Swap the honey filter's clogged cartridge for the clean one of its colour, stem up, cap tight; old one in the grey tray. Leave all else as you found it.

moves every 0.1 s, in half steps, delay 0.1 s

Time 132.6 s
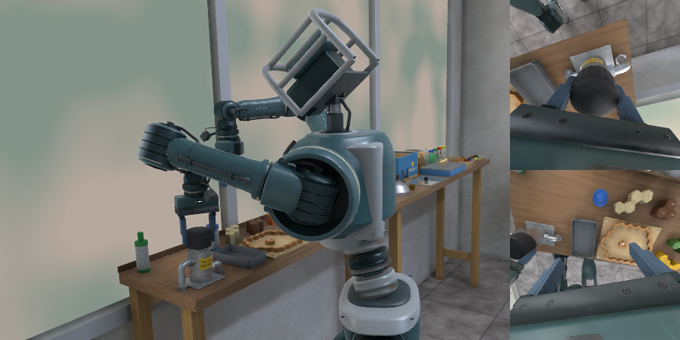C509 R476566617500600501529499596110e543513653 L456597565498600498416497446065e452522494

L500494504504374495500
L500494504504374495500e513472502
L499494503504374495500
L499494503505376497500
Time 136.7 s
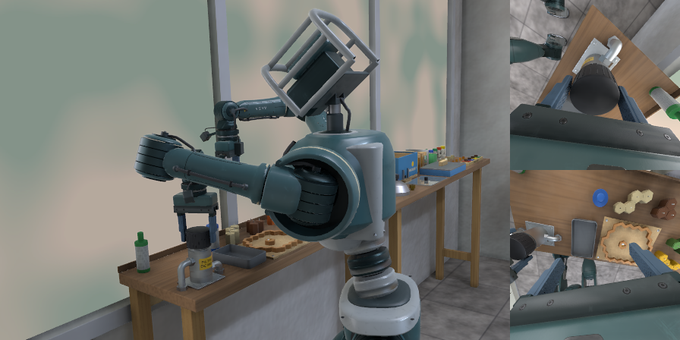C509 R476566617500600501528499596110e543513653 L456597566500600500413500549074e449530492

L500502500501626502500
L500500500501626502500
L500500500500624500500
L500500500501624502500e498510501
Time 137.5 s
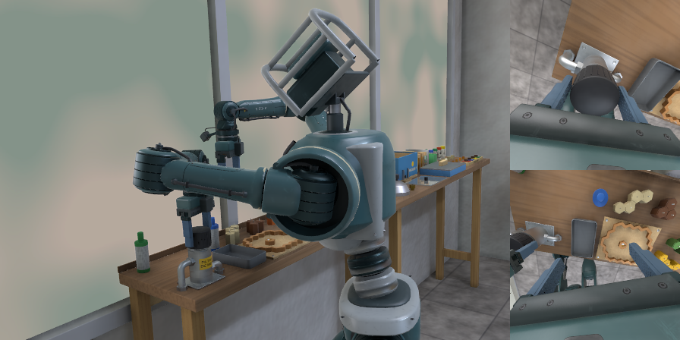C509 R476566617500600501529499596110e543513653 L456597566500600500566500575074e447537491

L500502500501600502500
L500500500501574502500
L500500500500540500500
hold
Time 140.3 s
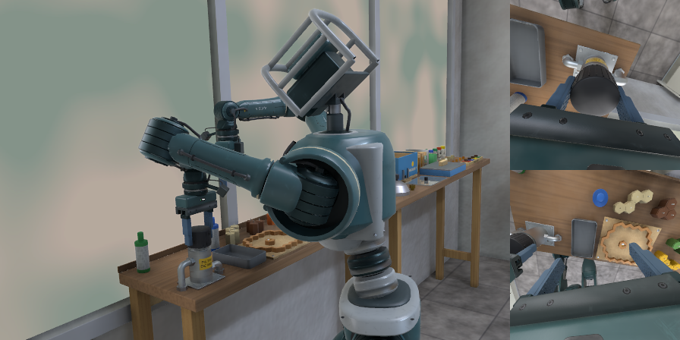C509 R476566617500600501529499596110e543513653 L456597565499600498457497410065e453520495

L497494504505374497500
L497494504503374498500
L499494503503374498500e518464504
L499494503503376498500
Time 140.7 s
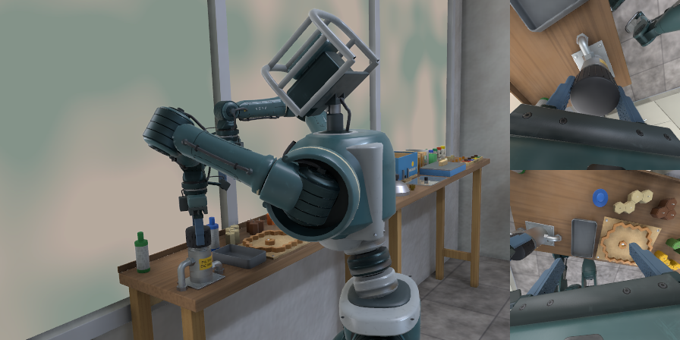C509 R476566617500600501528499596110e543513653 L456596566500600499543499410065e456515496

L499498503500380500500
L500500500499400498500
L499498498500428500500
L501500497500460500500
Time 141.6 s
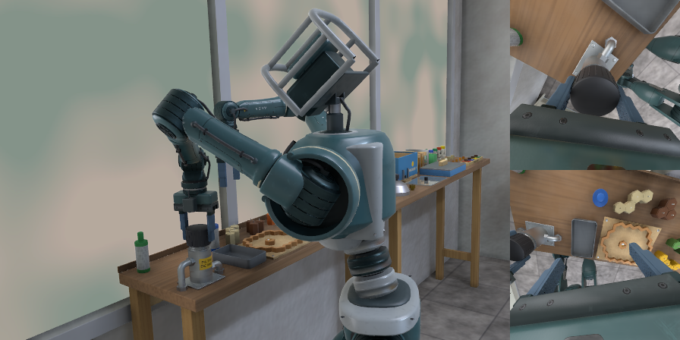C509 R476567617500600501529499596110e543513653 L456595566500600500594500466065e460508498

R500500500500500500460 L498456497
R499500498500500500460 L497444486
R496502489500500500460 L491448459
R489504472500500500460 L485464433
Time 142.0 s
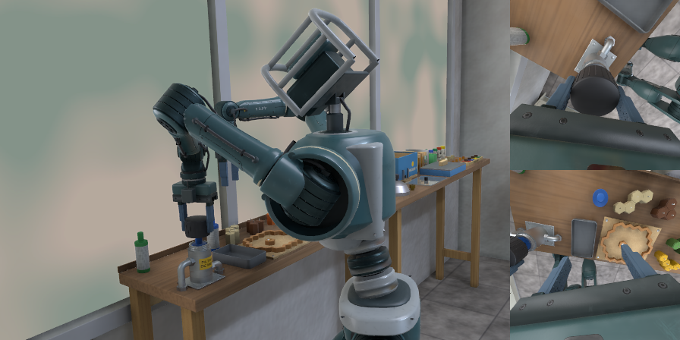C509 R476567617500600501529499596076e542513652 L455586564500600500594501466065e461503492

R477510446500500500468 L480484410
R468514422 L478494400
R461518405e426466454 L478500395
R457520398e420466444 L478500395
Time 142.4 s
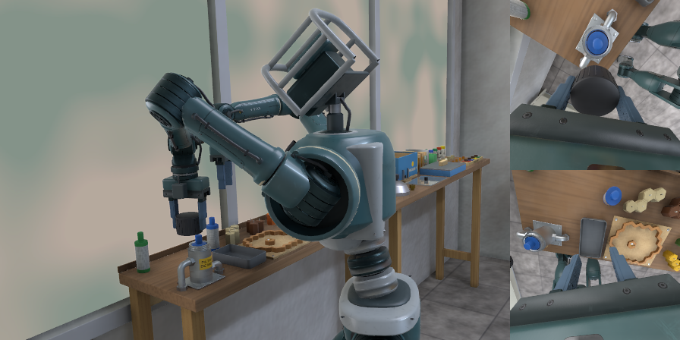C509 R470569601500600501528499596039e531508646 L451583543500600501594500466065e461501473

R456520396e418472438 L478500395498500501500
R457522398e417482434 L479500397
R459530402e422492434 L480500403
R463542409e424502434 L482502414
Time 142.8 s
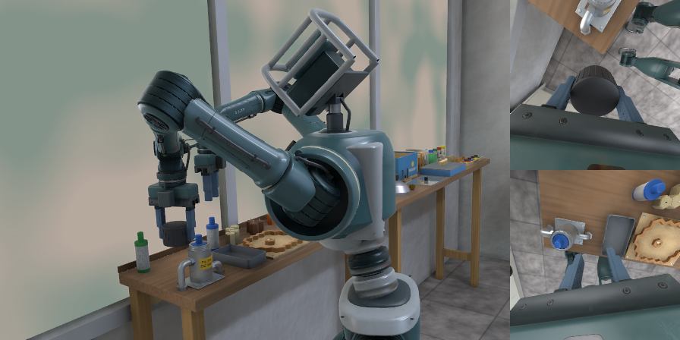C509 R462574583500600501528499596039e513504632 L447583524500600501594500466065e464502453

R469554424e435512445 L486500439
R475566443498500501500e443520456 L493500463e507514464
R486574467e457528472 L497500483e501512481
R494574485e469528485
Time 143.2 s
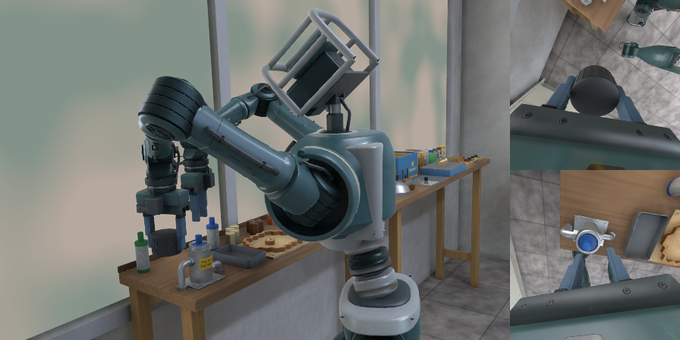C509 R456586568500600501528499596039e501507622 L445583512500600500594500466065e466505444

R498556497e481522495
R500536500e489514497
R500516500
hold
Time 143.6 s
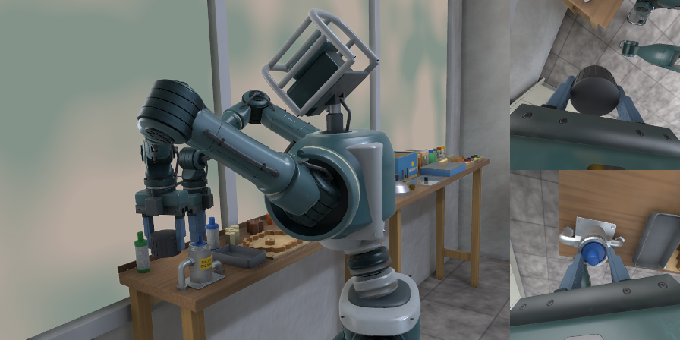C509 R456597567500600500528500596039e498511621 L445583512500600500594500466065e466505444

hold
hold
hold
R499502498499500498461
R500504496
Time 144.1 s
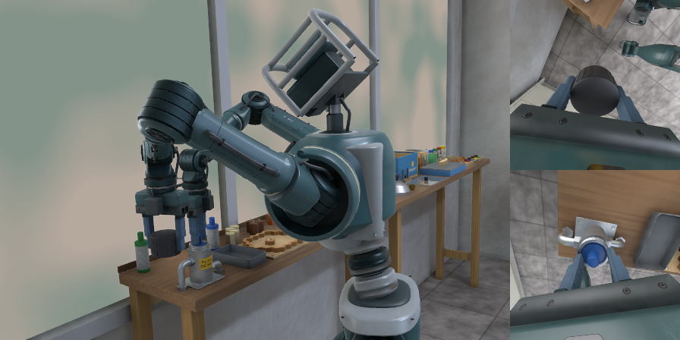C509 R456597567500600500528500596031e498511621 L445583512500600500594500466065e466505444

hold
hold
hold
hold
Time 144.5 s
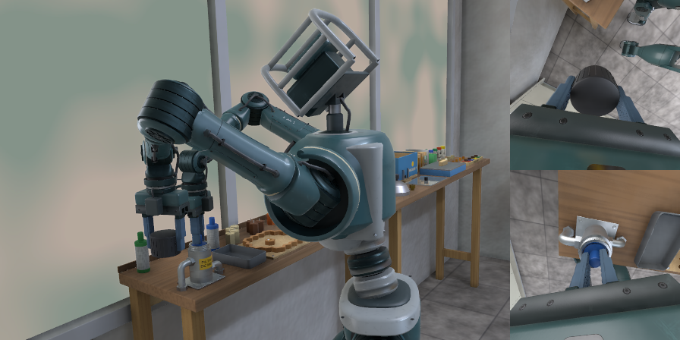C509 R456597566500600500529500596017e498511621 L445583512500600500594500466065e466505444

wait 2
R501488502
R501474502
R501450502
R500426500
R500416500
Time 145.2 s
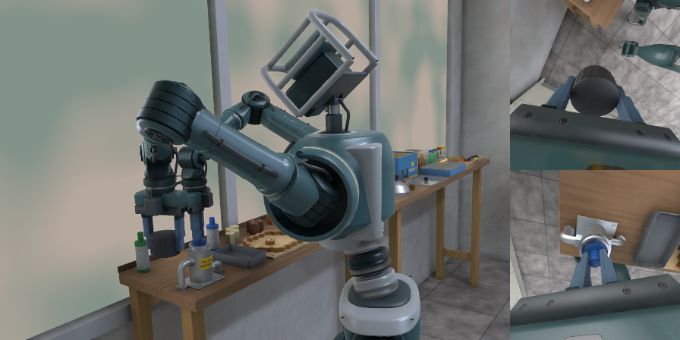C509 R456591566500600499528501596017e500509622 L445583512500600500594500466065e466505444

R500400500503500501500e523464496
R500400500e524464494
R502408503e523468496
R512420518e533472509
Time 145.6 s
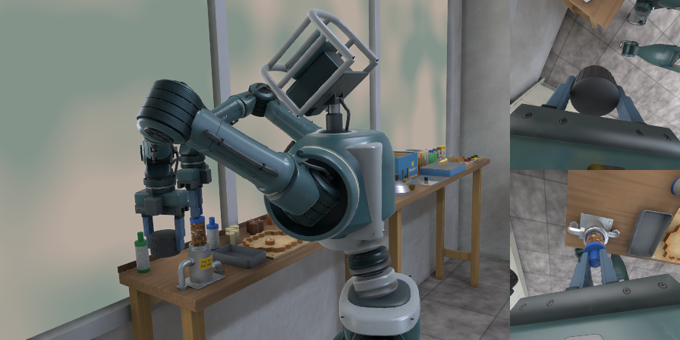C509 R456574566500600500528500596017e504504622 L445583512500600500594500466065e466505444

R528430537e545476527
R546462561e558492550
R557486581e569504567
R564498590e578514573
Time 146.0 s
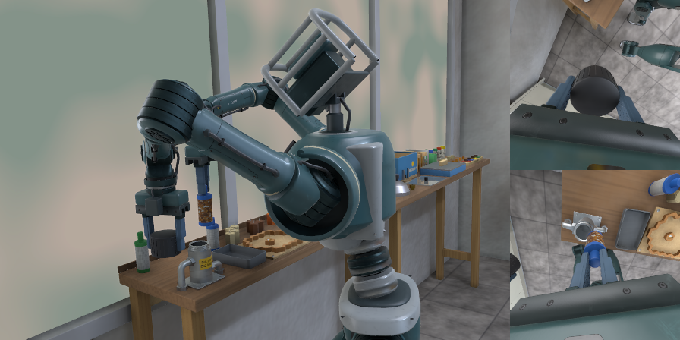C509 R464564578500600500528500596017e516501632 L445583512500600500594500466065e466505444

R566504589e581522572 L500498500
R562516582e576530566
R554532573e566538557
R543558556e546542545
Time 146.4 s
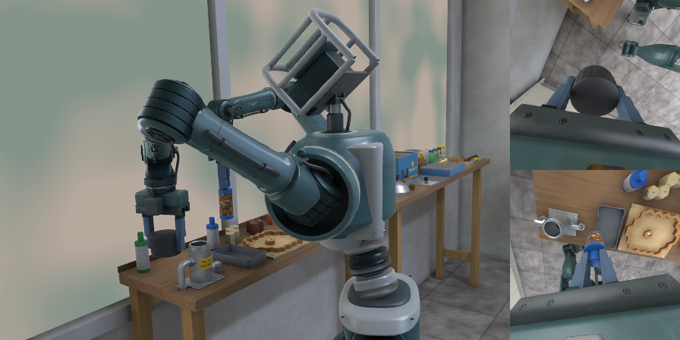C509 R476567595500600500528500596017e532507646 L445583512500600500594500466065e466505444

R529580539e526542534
R516590521500500500500e500542521
R507586508e488548520
R503566501e482540512
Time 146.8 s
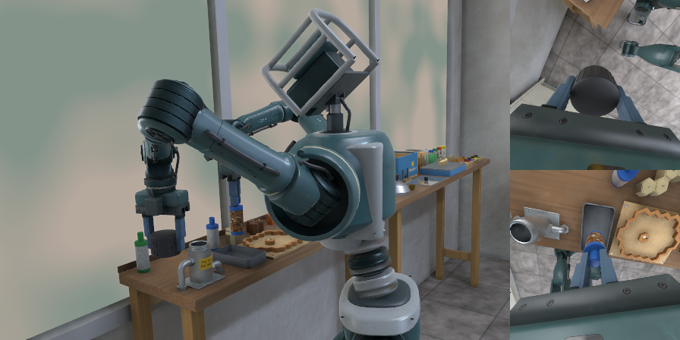C509 R480586601500600500528500596017e535516652 L445583512500600500594500466065e466505444

R500542500e487524505
R500520500e493508499
Re497504499
hold
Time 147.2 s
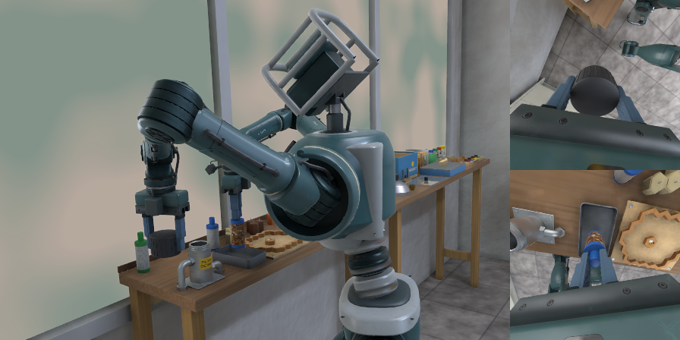C509 R480590601500600500528500596017e533519653 L445583512500600500594500466065e466505444

hold
R500510500
R500522500e492506498
R500536500e485514497
R500542500
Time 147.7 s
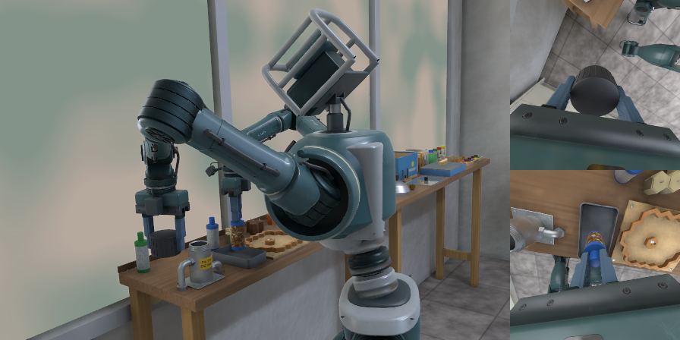C509 R480594601500600500528500596017e532521653 L445583512500600500594500466065e466505444

R500538500
R500528500e489530504
R502518499e493524504
R500514500e494514501
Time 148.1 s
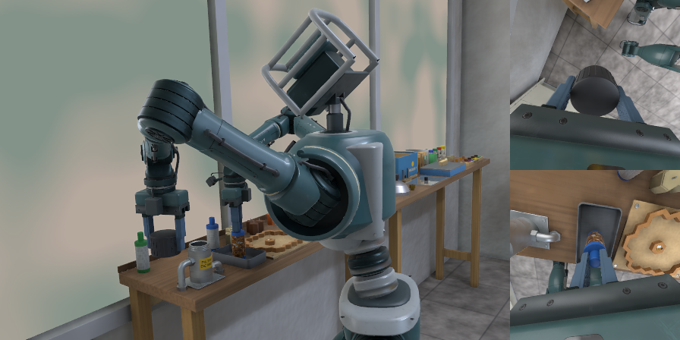C509 R480601601500600500528500596017e530525654 L445583512500600500594500466065e466505444

Re495504498
hold
hold
hold
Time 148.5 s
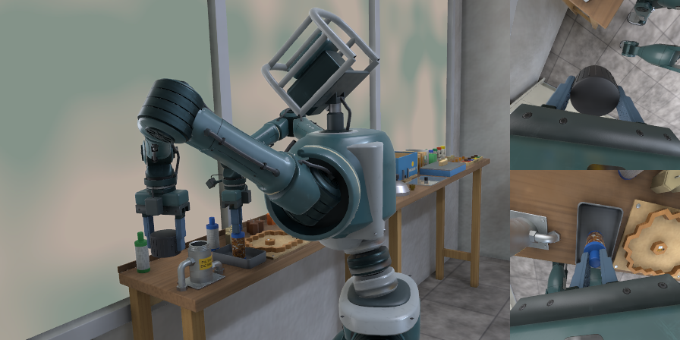C509 R480601601500600500528499596017e529525654 L445583512500600500594500466065e466505444

R501520502498500501518
R501518502
R501512502
R501502502
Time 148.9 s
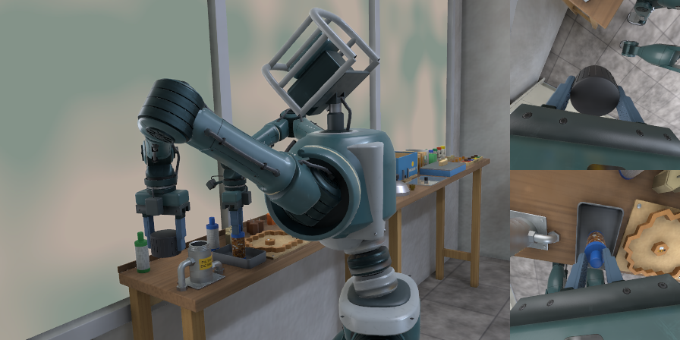C509 R480602601500600500528500596035e530526654 L445583512500600500594500466065e466505444

R500498500
R500494500
R500482500e504486495
R500470500
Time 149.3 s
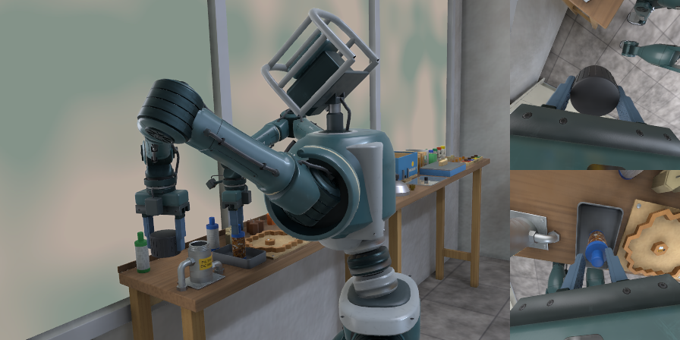C509 R480600601500600500528500596035e530525654 L445583512500600500594500466065e466505444

R498452501
R496438505
R486442519500504500500
R471456539502508499500
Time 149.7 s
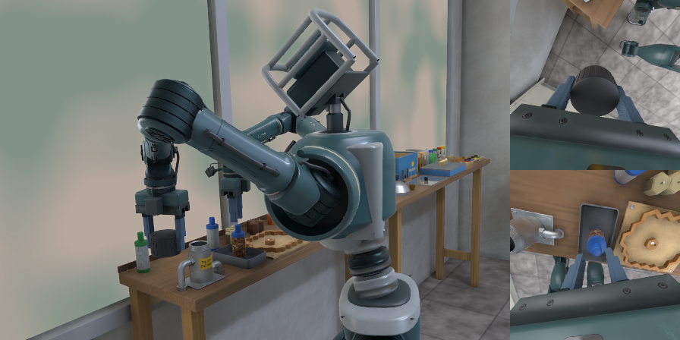C509 R478588603500600500530500595035e533522654 L445583512500600500594500466065e466505444

R454476565502516499500
R440492582500522500500e501504502
R433502593500526500500e493506499
R432506591500528500500e485506497
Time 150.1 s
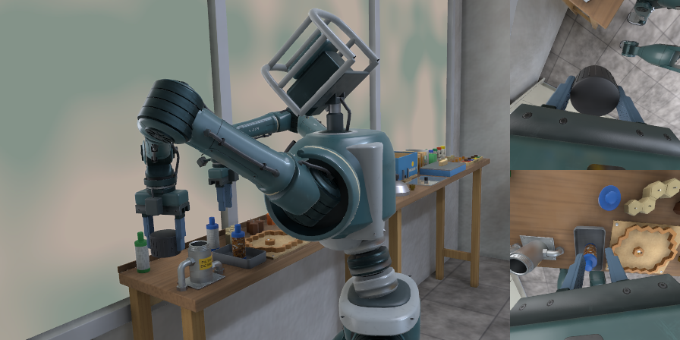C509 R468586618500600500542500591035e534522654 L445583512500600500594500466065e466505444

R443518578500522500500
R455528559503512501500
R474532535503506501500
R488528516
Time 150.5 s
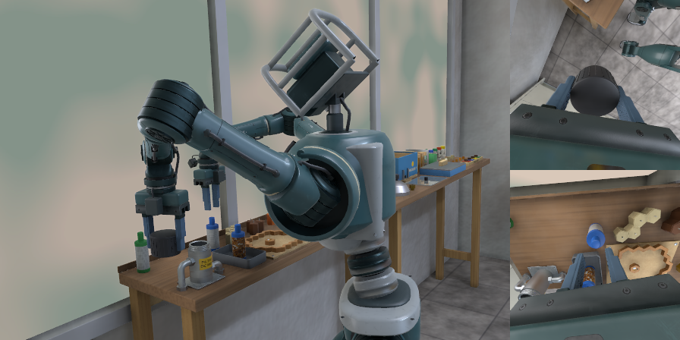C509 R458591631501600500553500585035e529525654 L445583512500600500594500466065e466505444

R497518504
hold
hold
hold
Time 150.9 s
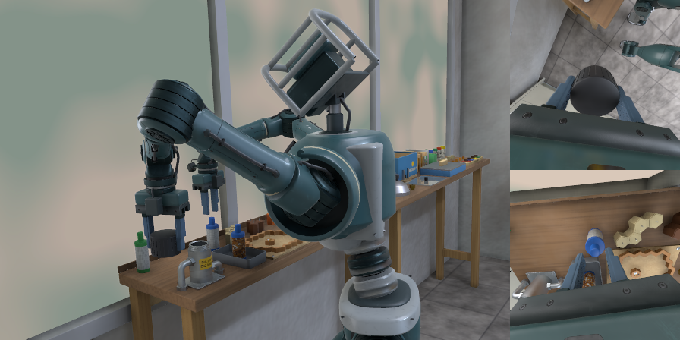C509 R458593631500600500552500585035e529526654 L445583512500600500594500466065e466505444

R502508499
R502518499
R503534501
R501542502
R500538500
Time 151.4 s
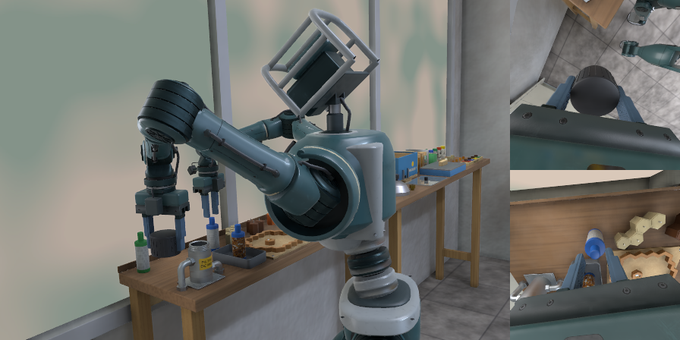C509 R458598631500600500552500585035e528528654 L445583512500600500594500466065e466505444

R500526500
R499514498
hold
R500500500
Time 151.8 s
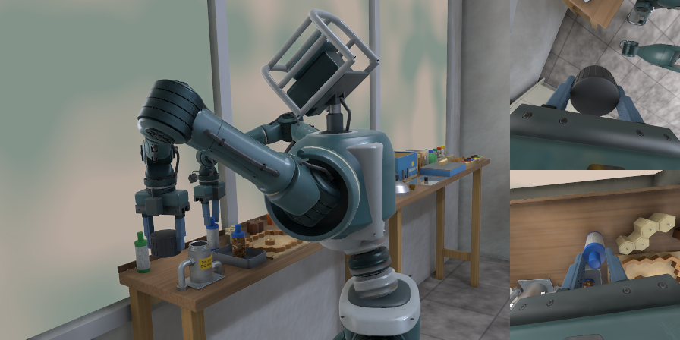C509 R458603631500600500552500585035e528530654 L445583512500600500594500466065e466505444

hold
R500500500500500500465
hold
hold
hold
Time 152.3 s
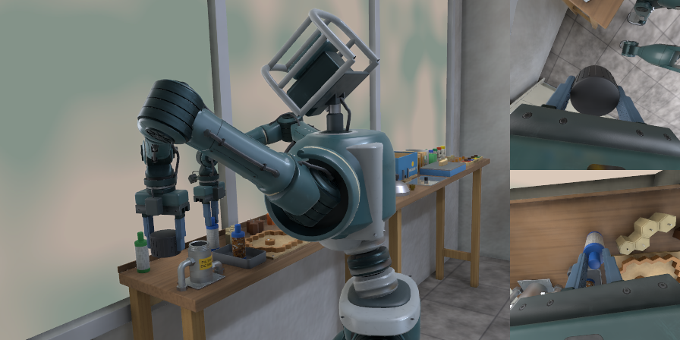C509 R458603631500600500552500585017e528530654 L445583512500600500594500466065e466505444

hold
hold
R501498502
R501488502
R500472500e505482497
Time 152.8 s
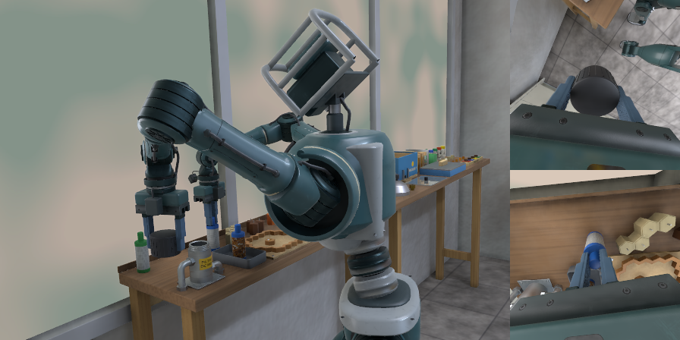C509 R458601631500600500552500585017e528529655 L445583512500600500594500466065e466505444

R499446498
R499420498
R500396500
R499386498
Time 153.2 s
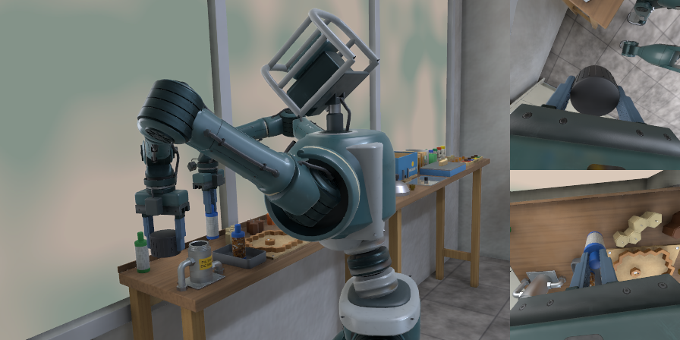C509 R458586631500600500553500585017e530524654 L445583512500600500594500466065e466505444

R498394480e500460484
R497414458e491460480
R497446424e479462475
R496474399e467468470
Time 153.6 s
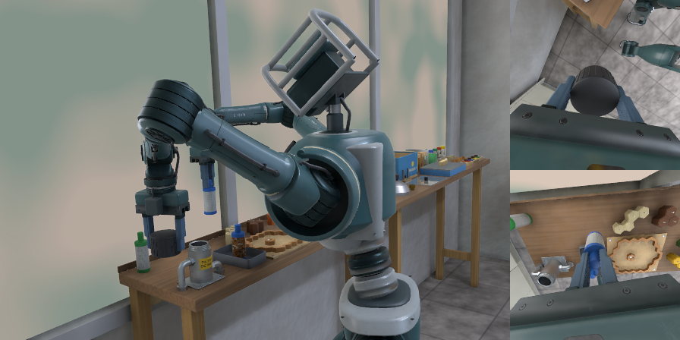C509 R458568622500600500553500585017e529516650 L445583512500600500594500466065e466505444

R494490382e457470464
R494496378e452472458
R495500377e449472453
R495500377e447474447
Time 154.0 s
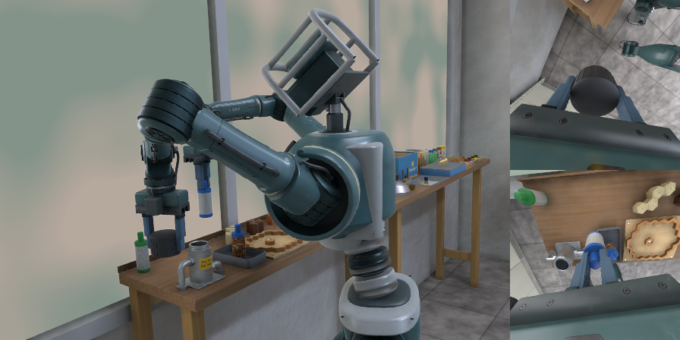C509 R457567594500600501553499585017e519510641 L445583512500600500594500466065e466505444

R495500377e445474439
R495504379e445478434
R496514395e450486439
R495524413e457496448
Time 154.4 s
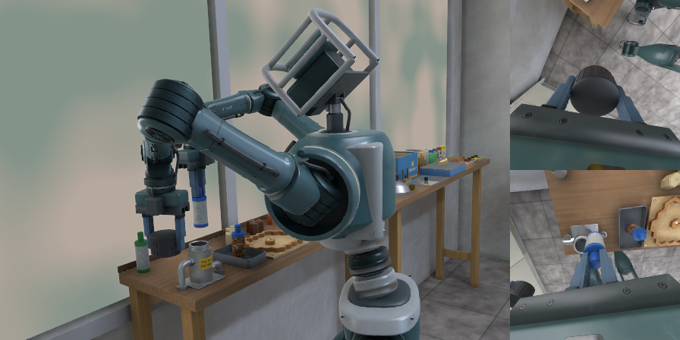C509 R456568573500600501553499585017e507505628 L445583512500600500594500466065e466505444

R497528449
R497526479
R501516497
hold
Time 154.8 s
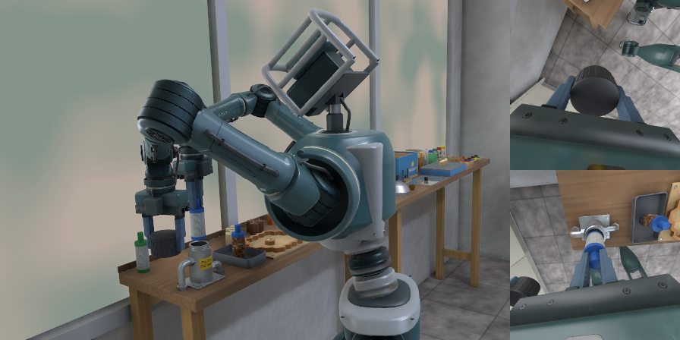C509 R456574566500600500552500585017e503506624 L445583512500600500594500466065e466505444

hold
R500500500
R500502500
R498508501
R498514501
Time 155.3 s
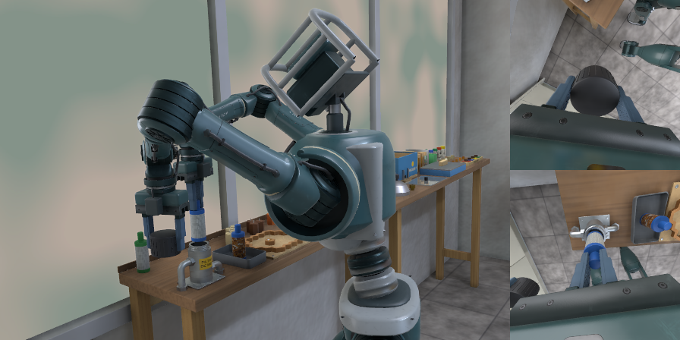C509 R456574566500600500553500585017e503506624 L445583512500600500594500466065e466505444

R498518501
R500520500
R500528500
R500538500
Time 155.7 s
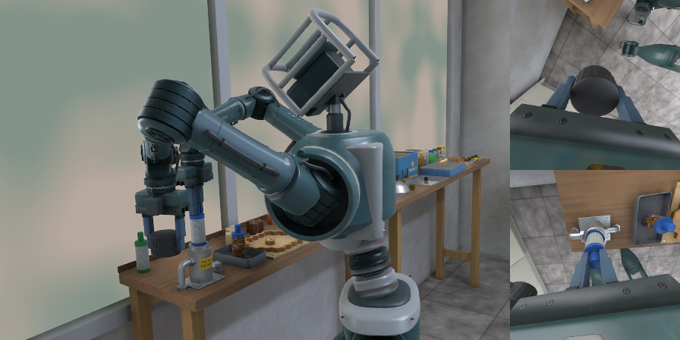C509 R456578566500600500552500585017e502508624 L445583512500600500594500466065e466505444

R500554500
R500566500e486520499
R500572500e483524498
R500574500e481526499
